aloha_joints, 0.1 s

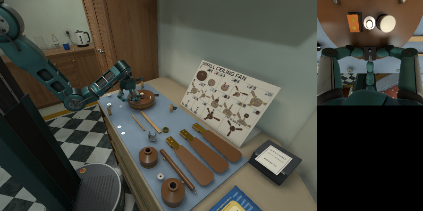R joints -25 13 106 35 -97 128, 404 220 61, 0 0 -100, -3 -100 0, 33, tips 0 -27 136, 23 13 137, -19 11 136. Torso joints 734. Base. Camera 536 -562 566, 4 81 -58, 100 -7 -2
[-0.434, 0.226, 1.858, 0.619, -1.700, 2.242, 0.23, 0.000, -0.027, 0.136, 0.023, 0.013, 0.137, -0.019, 0.011, 0.136, 0.734, 0.000, 0.000, 0.000]

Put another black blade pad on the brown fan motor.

[-0.434, 0.227, 1.858, 0.619, -1.700, 2.241, 0.27, 0.000, -0.029, 0.136, 0.025, 0.014, 0.137, -0.024, 0.014, 0.137, 0.734, 0.000, 0.000, 0.000]
